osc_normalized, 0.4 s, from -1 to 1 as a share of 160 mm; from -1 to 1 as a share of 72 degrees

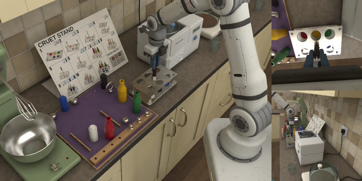R 364 -383 153, -1 0 -100, -67 -75 0, 17. Base. Camera 449 650 1011, 0 -71 -70, -100 -1 1

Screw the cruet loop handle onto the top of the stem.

[0.000, 0.000, 0.015, 0.000, 0.000, 0.000, 0.42, 0.000, 0.000, 0.000]
